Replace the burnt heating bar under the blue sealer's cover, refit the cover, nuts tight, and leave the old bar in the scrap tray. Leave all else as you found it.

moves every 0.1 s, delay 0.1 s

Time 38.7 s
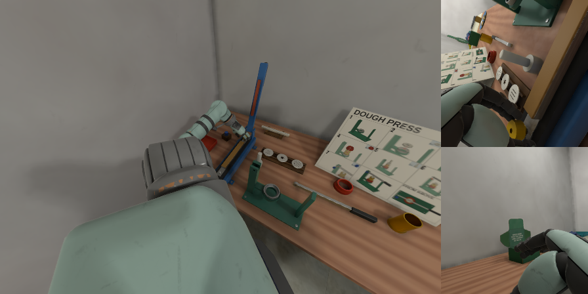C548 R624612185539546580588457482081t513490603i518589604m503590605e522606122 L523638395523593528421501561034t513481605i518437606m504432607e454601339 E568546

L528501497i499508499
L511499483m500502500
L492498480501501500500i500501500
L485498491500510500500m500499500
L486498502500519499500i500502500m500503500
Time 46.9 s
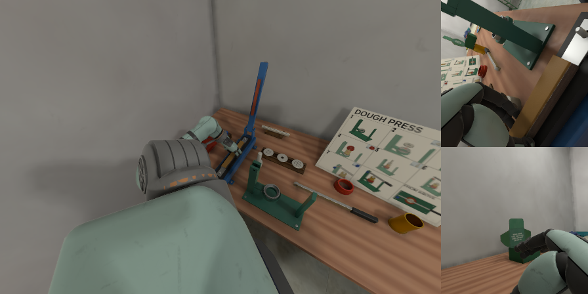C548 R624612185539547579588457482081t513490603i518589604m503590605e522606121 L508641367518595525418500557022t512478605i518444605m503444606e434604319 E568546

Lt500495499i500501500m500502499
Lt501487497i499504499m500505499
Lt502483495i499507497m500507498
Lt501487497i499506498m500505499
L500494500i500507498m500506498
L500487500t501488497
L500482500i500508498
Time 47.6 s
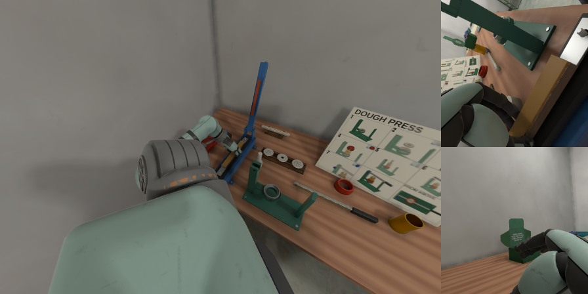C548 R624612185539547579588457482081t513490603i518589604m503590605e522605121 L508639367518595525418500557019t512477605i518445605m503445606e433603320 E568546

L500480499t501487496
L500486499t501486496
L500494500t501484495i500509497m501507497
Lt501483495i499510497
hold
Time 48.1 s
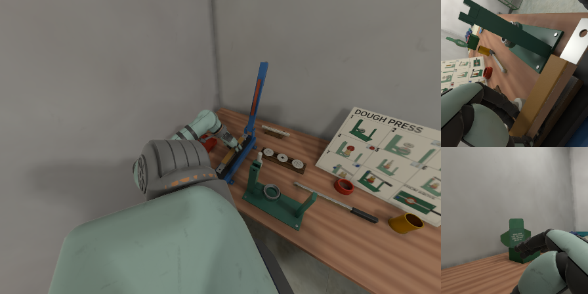C548 R624612185539547579588457482081t513490603i518589604m503590605e522606121 L508634367518595526418500557019t513476604i518445605m503445605e432600322 E568546

L498498501m500507498
L485496509500501499500
L472494520500503499500
L468495530500504499500e497489510
L471498537501505499500e505491517
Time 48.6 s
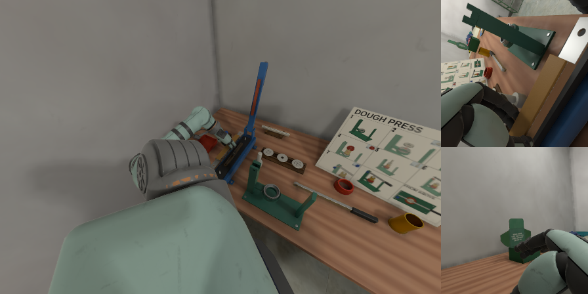C548 R624612185539547579588457482081t513490603i518589604m503590605e522605121 L500633374520595525419501559019t513476604i517445605m503445606e430597323 E568546

L488507541501506499500e519496526
L506517541500505500500
L512529532501503500500
L510538520501502500500
L506537509
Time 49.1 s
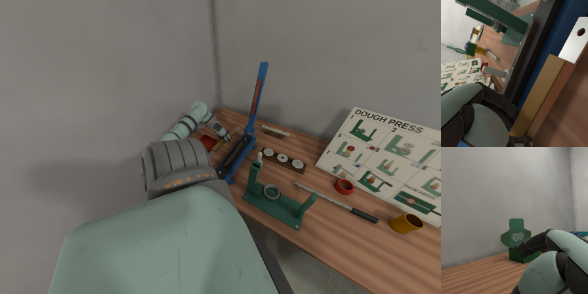C548 R624612184539547579589457482081t513490603i518589604m503590605e521605121 L498645394524594523425503566019t513476604i517445605m503445606e445598335 E568546

L502530502
L501521499
L501513498
L500506498
hold
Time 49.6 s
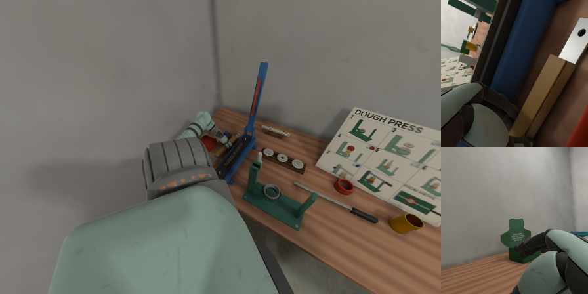C548 R624612185539547579588457482081t513490603i518589604m503590605e522606121 L499657395524594523425503566019t512476604i517445605m503445606e451602335 E568546

L500499500
hold
Lt501488497i500507498m500505498
Lt500496499i500502499m500502499
Lt500501500i500499500m500499500
Lt500501500i500499500m500499500
Lt500502500i500498500m500498500
Lt500502500i500498500m500498500
L500496500
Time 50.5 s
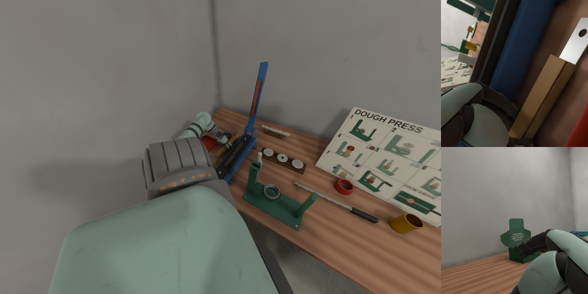C548 R624612185539547579588457482081t513490603i518589604m503590605e522606121 L499657395524594523425502566024t512479605i517443605m503442606e451602335 E568546

L500485500499500501500
L500472499498499502500i500501500
L502462498496498504500t501500500i500501500
L504455498494497505500
L509456494493497506500i501500500
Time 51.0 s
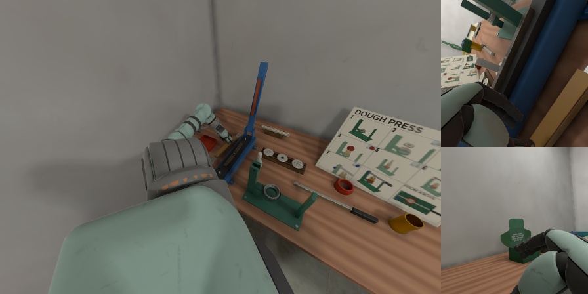C548 R624612185539547579588457482081t513490603i518589604m503590605e522606121 L500641394517597519423502564025t512480605i517443605m503442606e445594339 E568546

L516462490492497506500
L525477484492497506500
L533492478493497505500
L534500478493497505500e513504505
L529505481493497505500
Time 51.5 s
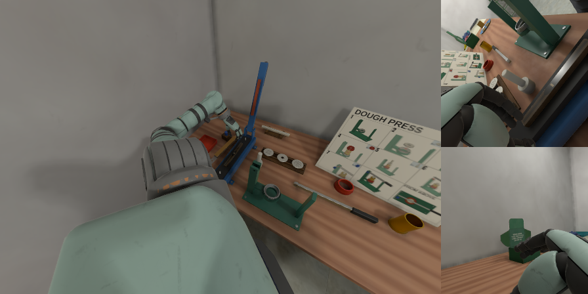C548 R624612185539547579588457482081t513490603i518589604m503590605e522606121 L512631386506600507420501559025t513480605i518442605m503442606e445588344 E568546

L518514488495497503500
L506521496497498502500
L500520499498499501500
L499515500t500497500i500502500m500504499
L500508499t500495500i500504500m500506499
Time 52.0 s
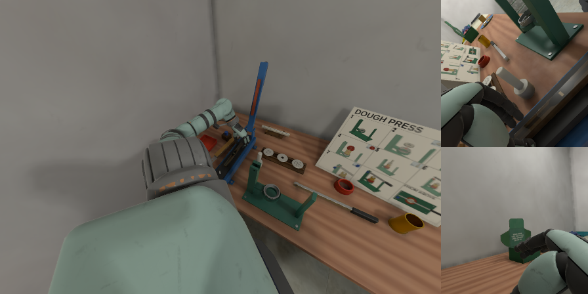C548 R624612184539547579589457482081t513490603i518589604m503590605e521605121 L518640381500600500417500556025t513480605i518442605m503442606e451592344 E568546

Lt500495500
Lt500495500i500504500m500505500
Lt500495500i500504500m500504500
Lt500495500i500504500m500504500
Lt500495500i500504500m500501500
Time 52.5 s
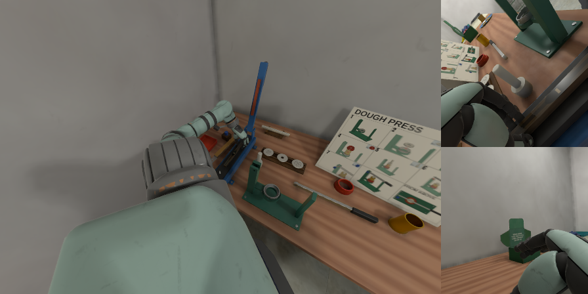C548 R624612185539547579589457482081t513490603i518589604m503590605e521606121 L518642381500600500417500556013t513474605i518448605m503449605e452593344 E568546

Lt500500499i500504500
Lt500492498i499503499m500503499
Lt502481493i499510496m501507497
Lt503470486i499517492m501510495
Lt504469484i499519491m501511495
hold
L499498499m500511495
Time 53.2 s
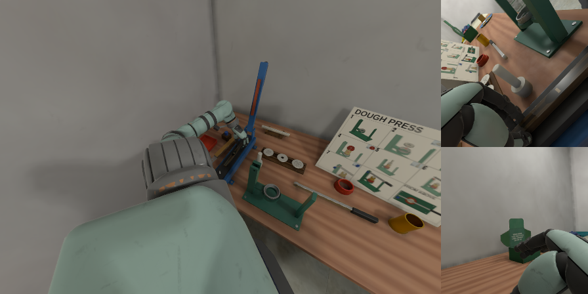C548 R624612184539547579589457482081t513490603i518589604m503590605e521605121 L518642381500600500417500556008t513471604i519451605m504450605e452593344 E568546

L499496499i499519491
L500495500t504471485
L500493500
L500492499
L499491499
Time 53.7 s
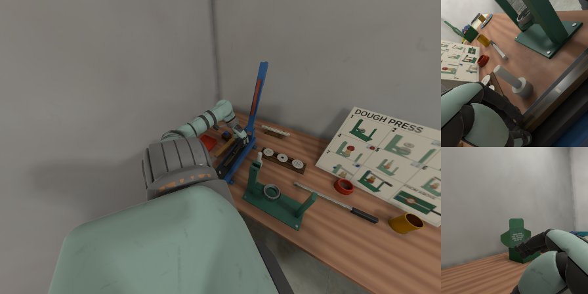C548 R624612185539547579589457482081t513490603i518589604m503590605e521605121 L518641381500600500417500556008t513471604i518450605m503450605e452593344 E568546

L500492498500501500500
L505495495500506500500
L510497492500510500500
L511498491500512500500
L511500491500512501500
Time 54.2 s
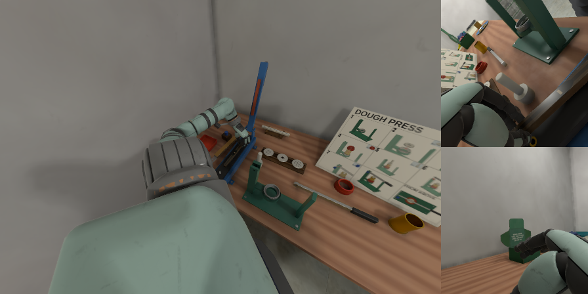C548 R624612184539547579588457482081t513490603i518589604m503590605e522606121 L521638379501600500424500565008t513471604i519450605m503450605e454591346 E568546

L508503493500509501500
L505506496500505500500t502477490i498515493m500509496
L502505498t501492498i499505498m500503499
Lt500501500i500499500m500499500
Lt500501500i501499500
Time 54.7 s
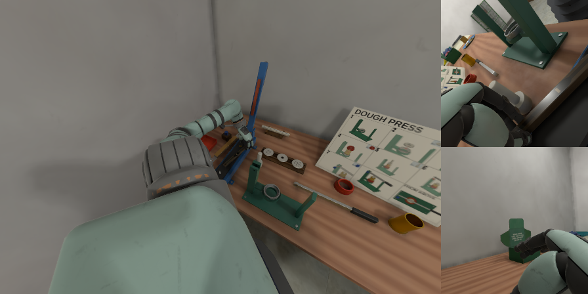C548 R624612185539547579589457482081t513490603i518589604m503590605e521606121 L523641377500600500432500573009t513471604i517450605m503450605e457592347 E568546

Lt500501500i501498500m500498500
Lt500502500i501498500m500498500
Lt500506500i500494500m500494500
Lt500508499i500494500m500494500
L498498497t500506500i499495500
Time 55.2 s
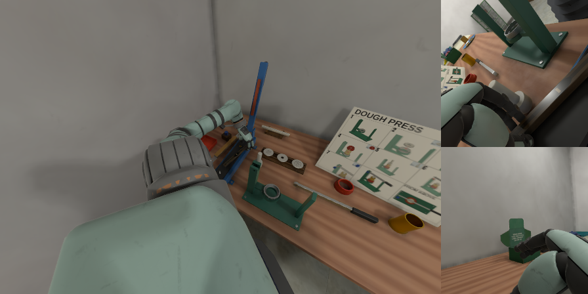C548 R624612185539547579589457482081t513490603i518589604m503590605e521606121 L524641377500600500432500573018t513476605i519445605m503445605e457592346 E568546

L489498489t500503500
L479498480t500498500i499501500m500501500
L472498473e467502481
L468498469
L467499469
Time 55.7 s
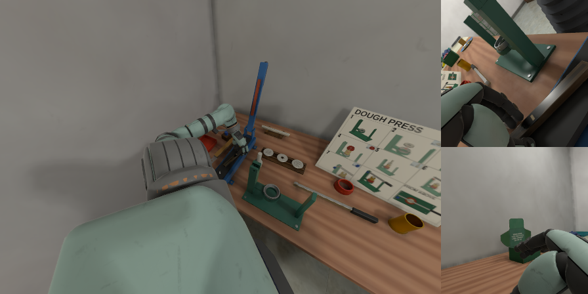C548 R624612185539547579588457482081t513490603i518589604m503590605e522606121 L514641367500600501431500573023t513478604i518443605m503443605e447593341 E568546

L469501470
L473501473
L478500478499500500500t500498500i500502500m500503500
L487500488t500496500i500504500m500505500
Li500505500m500505500
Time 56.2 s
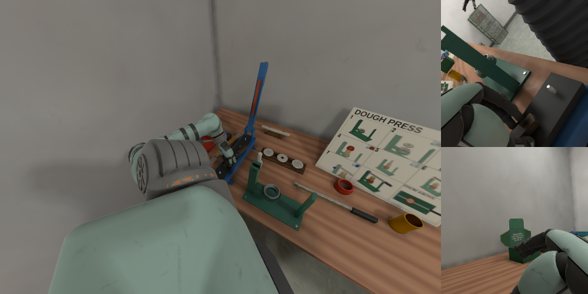C548 R624612185539547579588457482081t513490603i518589604m503590605e522605121 L499642354501600501431500573020t513477604i518444605m503444605e430592329 E568546

Lt499496500i500505500m500505500
L501499500t499497500i500505500m500505500
Lt500497500i500501500m501500500
Lt500500501i500501500m500501499
Lt501489496i500508497m500505497
Lt503478491i499516494m500510496
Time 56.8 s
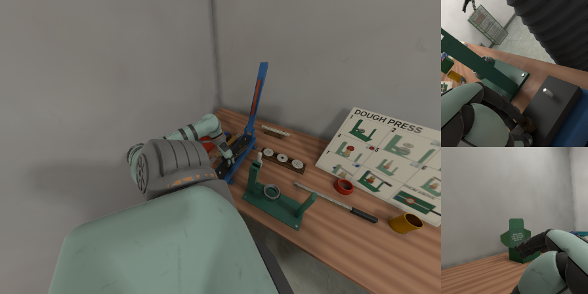C548 R624612185539547579588457482081t513490603i518589604m503590605e522605121 L499642353500600500431500573009t513471604i518450605m503449605e429591328 E568546

Lt504470485i499521490m501512495
Lt504472486
Lm501512495
hold
Li501520491
L500497500
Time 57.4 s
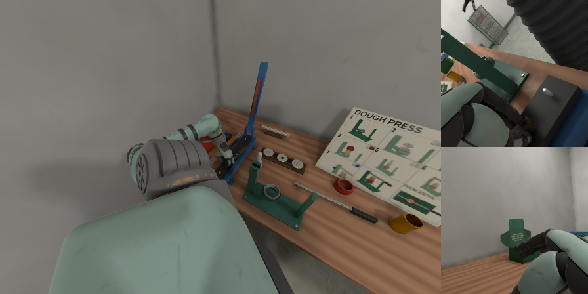C548 R624612185539547579588457482081t513490603i518589604m503590605e522606121 L499642353500600500432500573008t513471604i516450605m504450605e429591328 E568546

L500495500
L500494500e500501500
L500492500
L500491500
L500488500
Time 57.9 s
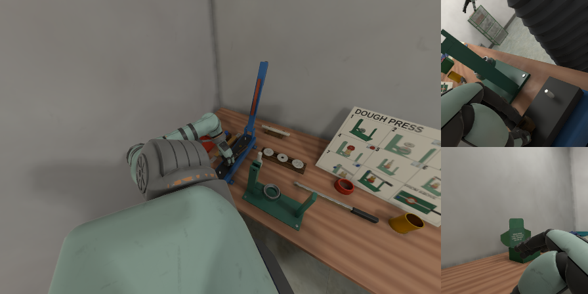C548 R624611184539547579589457482081t513490603i518589604m503590605e521605121 L499640353500600500432500573008t513470604i516449605m504449606e429591327 E568546

L499479500
L498472500501499501500
L493472502503497503500
L485475505504496504500
L473485511505495505500t502474487i501522490
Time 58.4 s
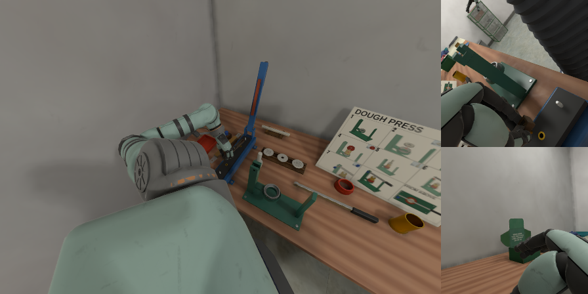C548 R624612185539547579588457482081t513490603i518589604m503590605e521606121 L495627355496600504429495570007t514470604i516449605m504450606e424581330 E568546

L463495516506494505500
L460501516506494505500e485495482
L461504515507495506500e488499482
L461508516507495507500e491501484
L461512516506495506500
